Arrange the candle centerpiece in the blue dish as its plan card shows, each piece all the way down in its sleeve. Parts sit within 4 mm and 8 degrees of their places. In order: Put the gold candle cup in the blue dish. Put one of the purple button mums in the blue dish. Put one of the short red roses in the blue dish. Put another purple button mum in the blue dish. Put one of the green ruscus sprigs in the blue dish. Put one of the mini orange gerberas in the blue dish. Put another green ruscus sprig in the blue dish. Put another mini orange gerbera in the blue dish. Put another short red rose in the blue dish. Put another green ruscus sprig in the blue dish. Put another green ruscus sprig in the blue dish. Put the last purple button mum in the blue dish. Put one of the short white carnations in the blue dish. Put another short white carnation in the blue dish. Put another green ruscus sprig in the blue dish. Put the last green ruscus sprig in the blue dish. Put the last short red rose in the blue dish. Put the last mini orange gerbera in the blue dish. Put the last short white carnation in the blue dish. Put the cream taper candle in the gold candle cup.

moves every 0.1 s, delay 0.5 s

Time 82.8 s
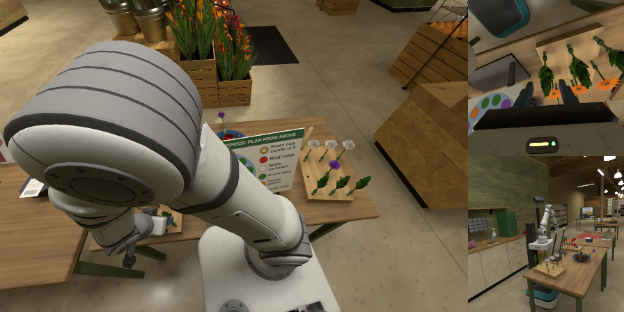C554 R437661300504591542400500510051e479526275 E486554

R500500500500500500497
R501499500500500500497
R500499500500500500497
R500500500500500500497
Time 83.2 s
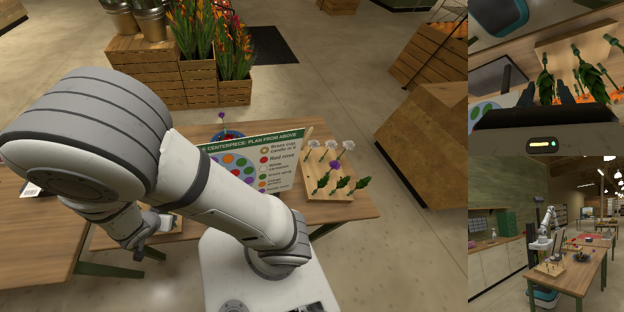C554 R438671304505591542400500510045e471531277 E486554

R500494500
R500485500500500500497
R500471501500500501497
R500458501500500500497
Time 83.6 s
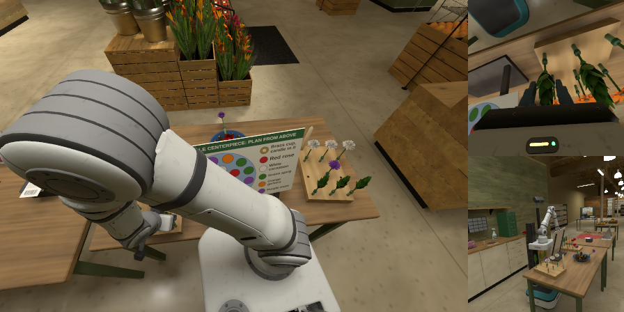C554 R438671304505591542401500510039e470531278 E486554

R500449504500500499497
R499444507500499498497
R498445515499499496497
R495448523499498494497
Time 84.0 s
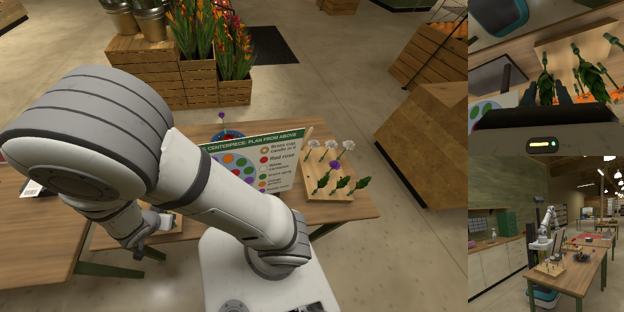C554 R438669304505591542401501510038e472530278 E486554

R494456534499498492497
R492464542498497491500
R492474550498497490497
R493483555498496490500
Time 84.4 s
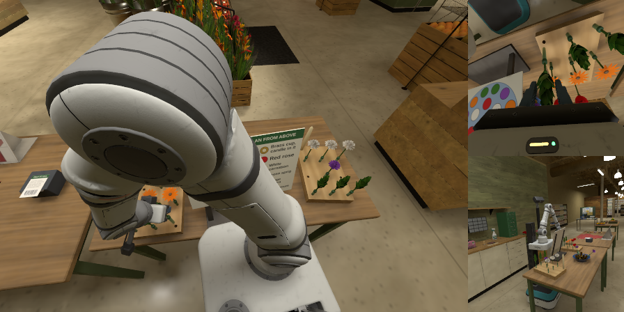C554 R438653306505591542400501510037e489521277 E486554

R493492557498496490500
R494498557498496490500
R495503558498496490500
R497506558497496490500
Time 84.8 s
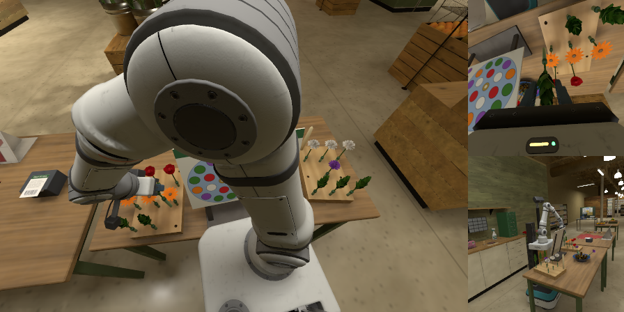C554 R436631318512591540401511506037e498518281 E486554

R499509558497496490497
R500512558497496490500
R502514557498496490500
R504515556497497490500
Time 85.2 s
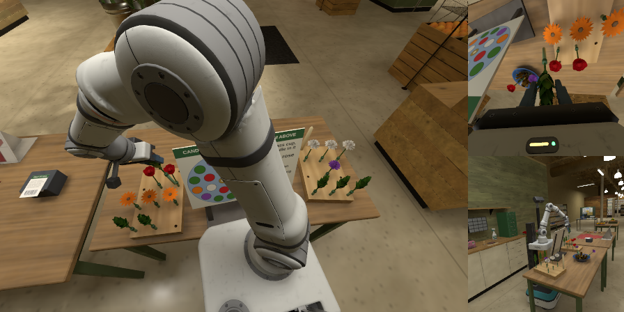C554 R433627340523590537403524500036e491521289 E486554

R506517556497497490500
R507518556497496490500
R509520555497496490500
R510520553497496490500
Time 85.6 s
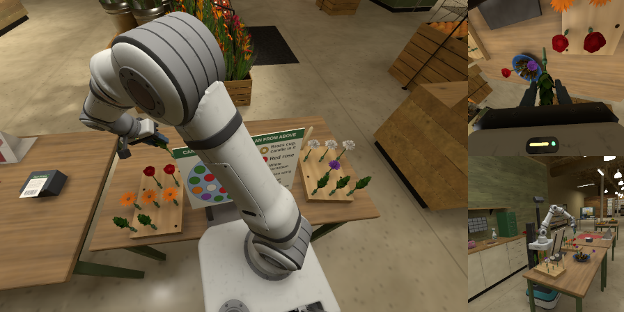C554 R432630363533588534407537494036e481529302 E486554

R511522552497497491500
R512524552497497492500
R514527550497498494500
R516530547498498496500
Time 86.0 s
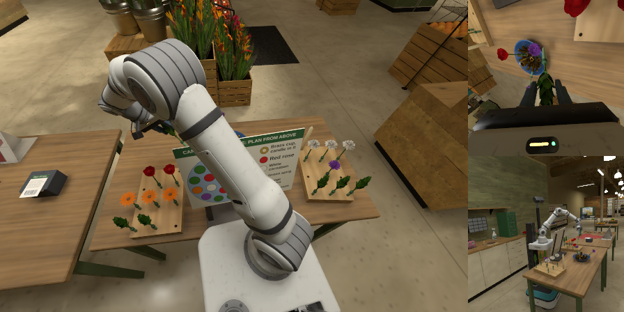C554 R435636386544584531414549488036e473541317 E486554

R516533540500499497500
R515536531
R513532518
R512523506
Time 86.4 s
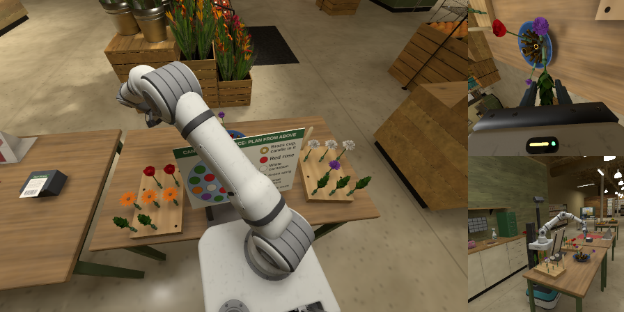C554 R439645407553580529422559481036e468557332 E486554

R509513499500499500500
R505506498
R502502499
hold
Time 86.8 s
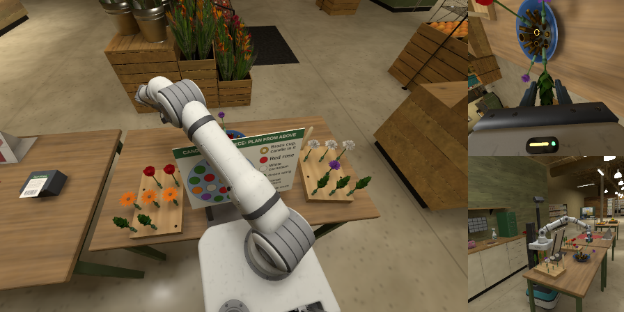C554 R445658423557578528425562479036e467573343 E486554

hold
R500500500
hold
hold
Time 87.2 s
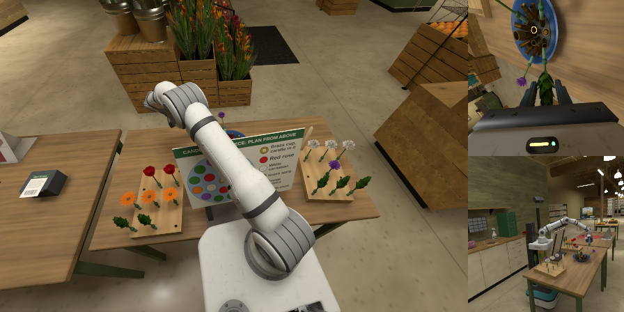C554 R449665425556578528425562478036e468575345 E486554

R501502499
R502505498
R505508498
R509510498
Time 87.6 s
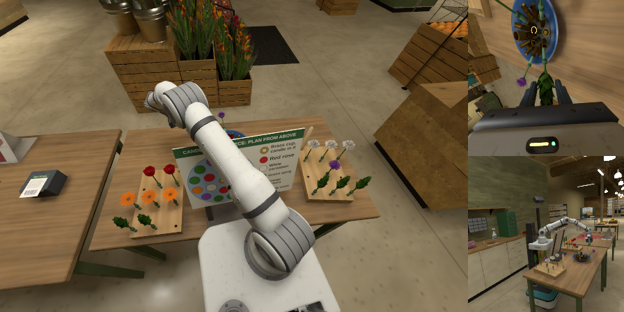C554 R449665425556578528425562478036e468574345 E486554

R513514497
R515516496
R513515496
R509510497
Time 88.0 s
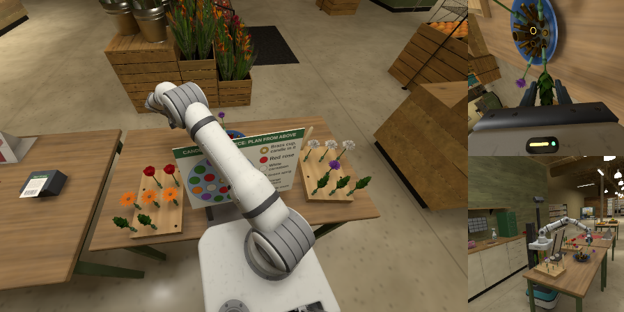C554 R450666424556578528425562478036e468575345 E486554

R505504499
hold
R500500500
hold
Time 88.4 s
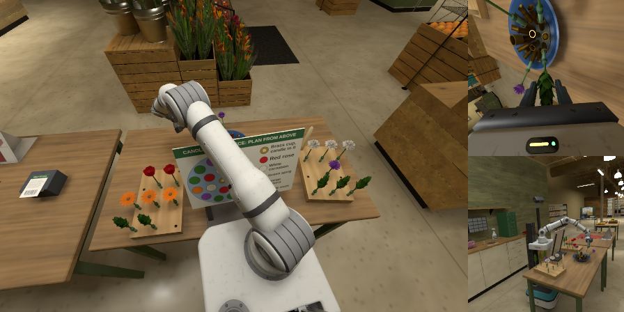C554 R455672423556578528425562478036e469574346 E486554

R499500500500500500512
hold
hold
hold
hold
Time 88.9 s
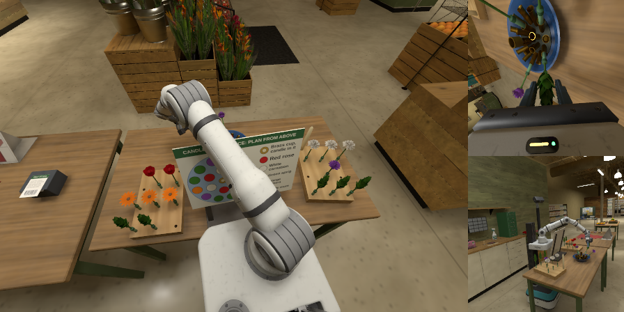C554 R457674423556578528425562478036e470574347 E486554

R497495498
R492488495
R485478492
R478468488500500500525
R473464483501501501500
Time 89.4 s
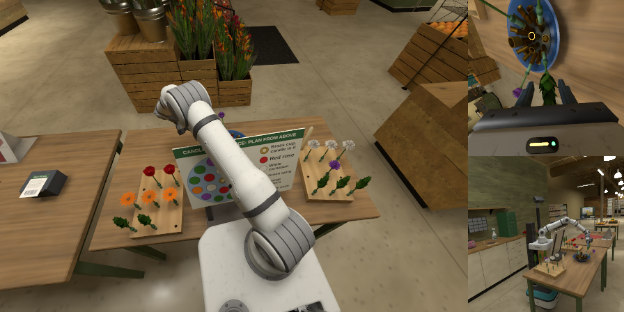C554 R456674423556578528425562478048e470574347 E486554

R470465477501502501500
R470471469503505502500
R470477462506509503500
R472483458508512504500
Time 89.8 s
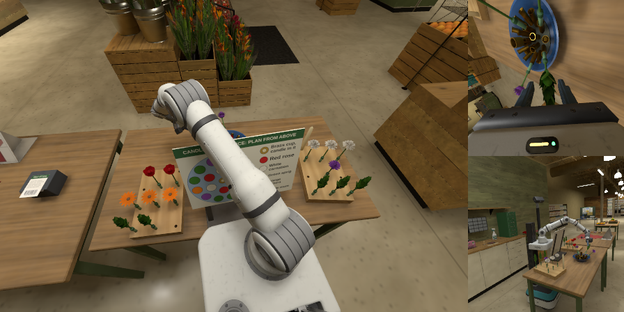C554 R453670421556578528425562478048e469572345 E486554

R474487459509514506500
R477491462509516506500
R479494463510516506500
R479496463510516506500
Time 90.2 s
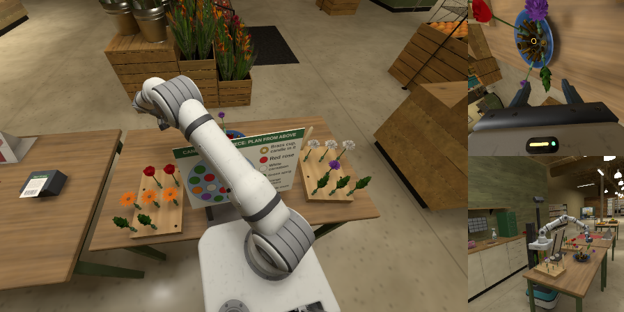C554 R442656413556578528423561482068e466566337 E486554

R479496463510516506500
R480497463509516506500
R480499463509515506500
R480500462510516506500
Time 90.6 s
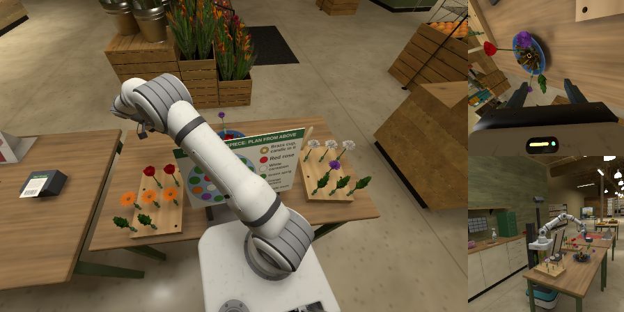C554 R431651397555579528418557504073e462560328 E486554

R480500462510516506500
R479501463510516506500
R479503463509516506500
R480504463509516506500
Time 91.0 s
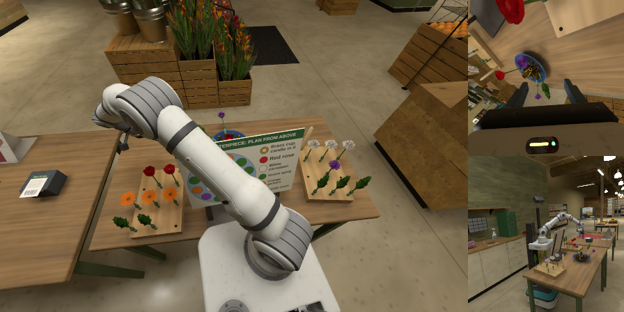C554 R423649382555579527417547530073e458558321 E486554

R480504463509516505500
R480505463510516505500
R480507463510516505500
R480508462509516506500
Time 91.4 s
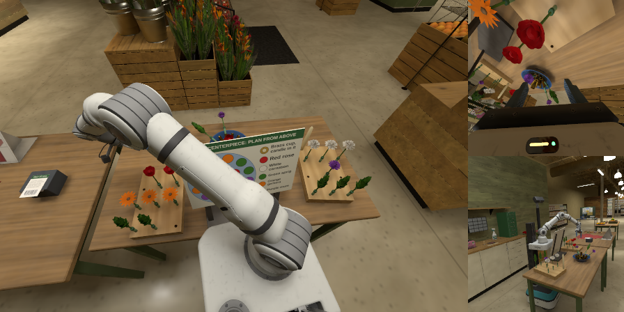C554 R415649367554580526423535553073e454557313 E486554

R479509460509516506500
R477511457508514505500
R476515453507512504500
R477518455505509503500
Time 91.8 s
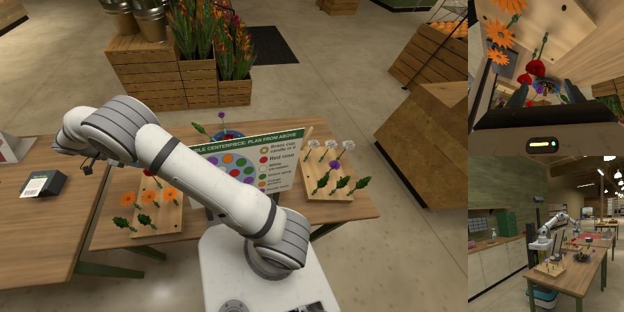C554 R406651352553581525435521573073e450558306 E486554

R481520460503505502500
R489519473
R497516488
R503511499
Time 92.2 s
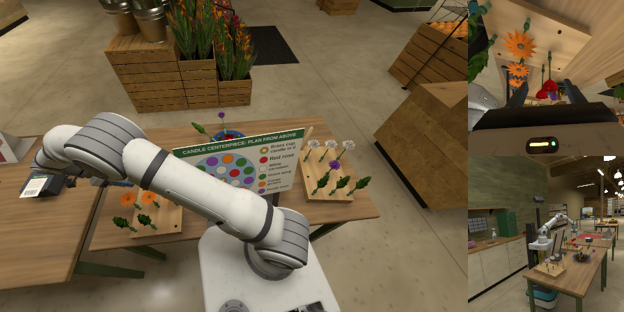C554 R398655336553582524451506587073e445562298 E486554

R504506502
R502502500
R500500500
hold
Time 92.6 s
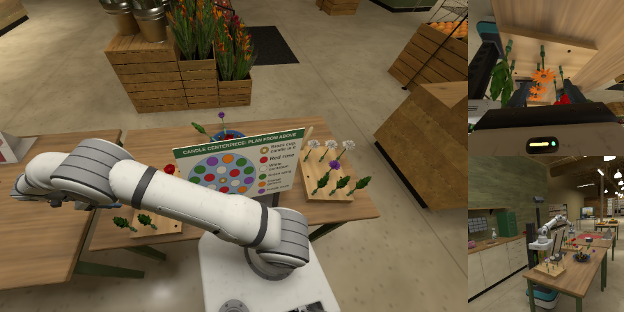C554 R390662320552582524459500591073e440569291 E486554

hold
hold
R504504502
R508509504500500500497
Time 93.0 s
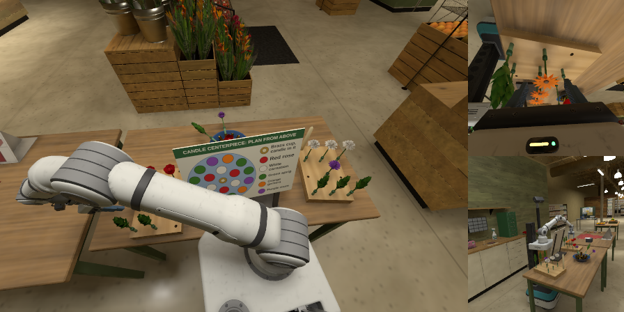C554 R391665320552582524459500591073e439569291 E486554

R511514506
R511516506500500500497
R509514505500500500497
R507510503500500500497
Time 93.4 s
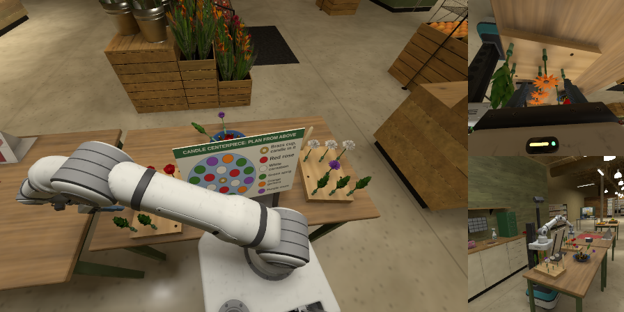C554 R391666320552582524459500591073e439570291 E486554

R504505501500500500497
R501502500500500500497
R499500500500500500497
R500499500500500500497
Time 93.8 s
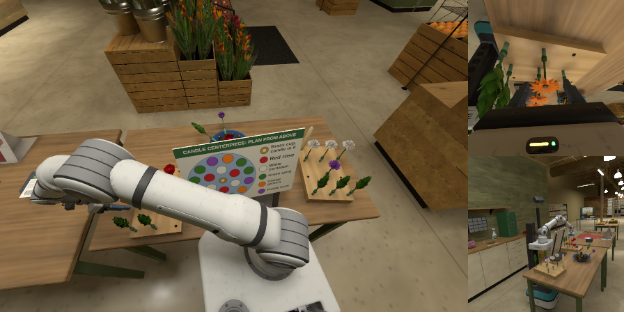C554 R395671322552582524459500591067e439570292 E486554

R500499500500500500497
R500499500500500500497
R500498500500500500497
R500490500500500500497
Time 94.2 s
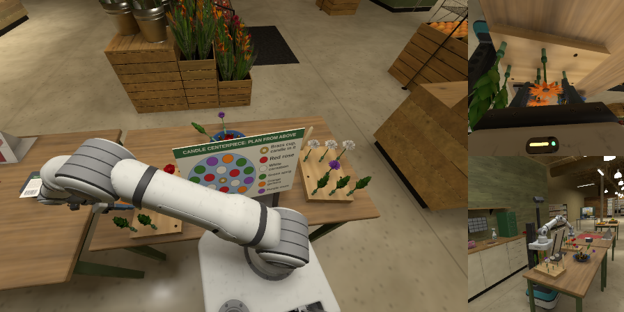C554 R396673323552582524459500591062e439570293 E486554

R500479500500500500497
R501464500500500500497
R502452501500501501497
R505444504500502501497
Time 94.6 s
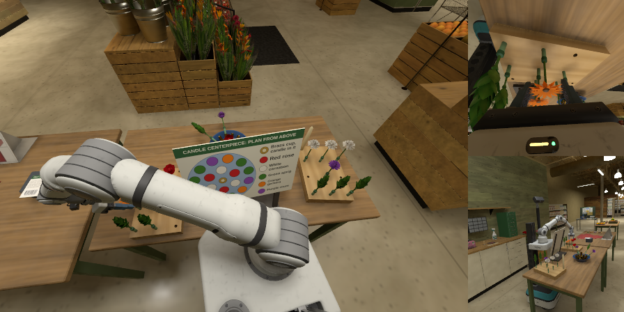C554 R396673323552582524459500591060e439570293 E486554

R509442508501502502497
R514444513502504503497
R519447517502506505497
R525451521502508507497
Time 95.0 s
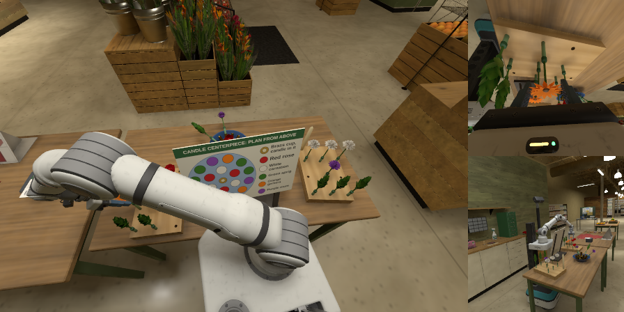C554 R397663323552582524459500591059e442566292 E486554

R529455525503509508497
R533460527503510509500
R536464528503512510497
R539468529503513510500
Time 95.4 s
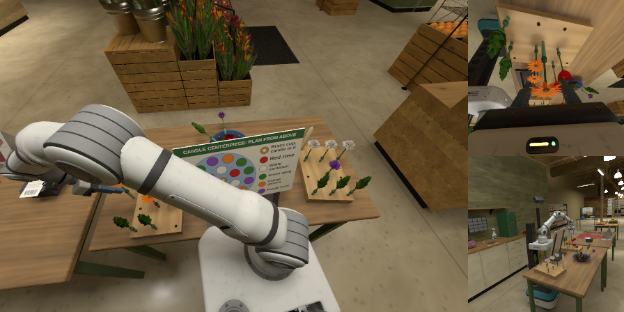C554 R401640327550584523463497593058e451552293 E486554

R542472530503514510500
R544476529502514511500
R546479529502514511497
R548482528501514510500
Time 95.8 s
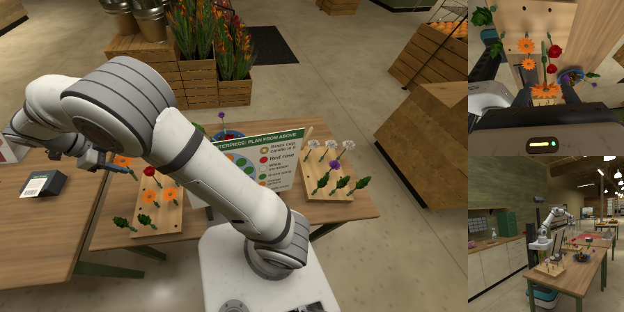C554 R412623337542589520476490596058e466537295 E486554

R549484527501514510500
R550487525500514510500
R552489523500514510500
R554492521500515510500
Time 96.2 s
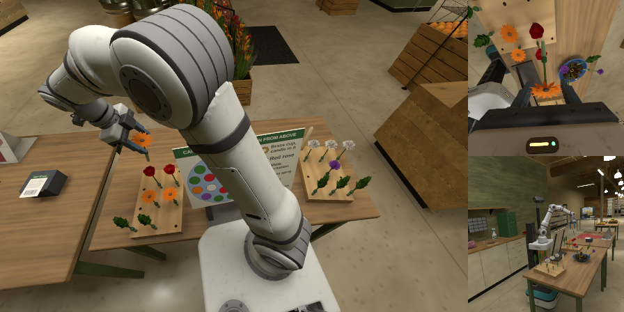C554 R429613348531594516497485599058e485525297 E486554

R554495519500515509500
R555497516499515509500
R556499514498515509500
R557501512498515509500
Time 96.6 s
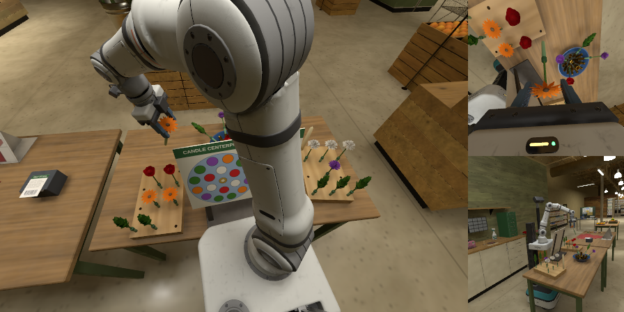C554 R449607359520597511518485597058e502519295 E486554

R557504511498515508500
R557508509497515508500
R556512508497515508500
R555517506496515508500
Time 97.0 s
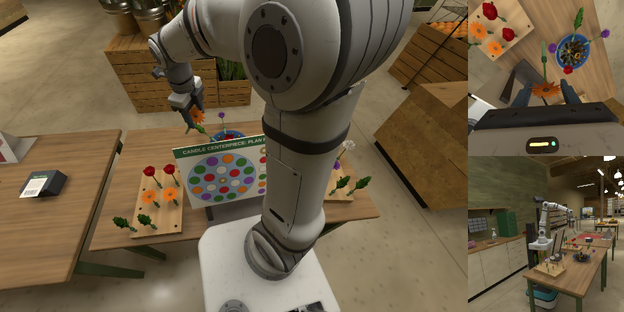C554 R471605366509599507540490591058e515515291 E486554

R553522506496515508500
R550528505495514508500
R547534506495514507500
R541540506495513506500
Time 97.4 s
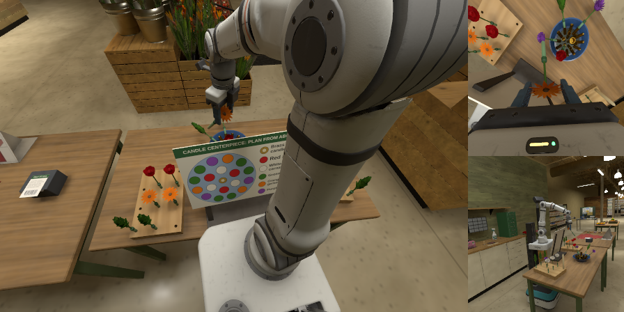C554 R494607370497600502559500581058e523514287 E486554

R535546507495512505500
R527551507496510505500
R520555508496508504500
R511557508497506503500
